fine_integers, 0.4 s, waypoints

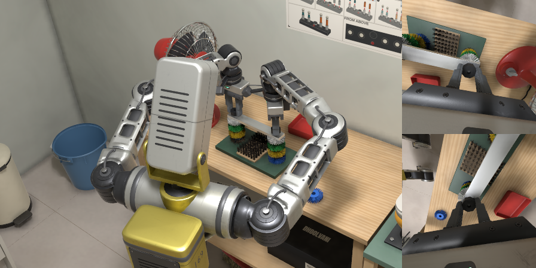R 518 -73 145, 0 0 -100, 93 37 0, 29. L 571 88 145, 0 0 -100, 29 96 0, 29. Base. Camera -787 -562 1247, 68 40 -62, 42 -90 -11
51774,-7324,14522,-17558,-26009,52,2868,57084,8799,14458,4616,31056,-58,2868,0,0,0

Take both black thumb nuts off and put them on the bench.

51778,-7318,14818,-4941,-31000,71,0,57175,8797,14766,-7672,30441,-32,0,5,0,3
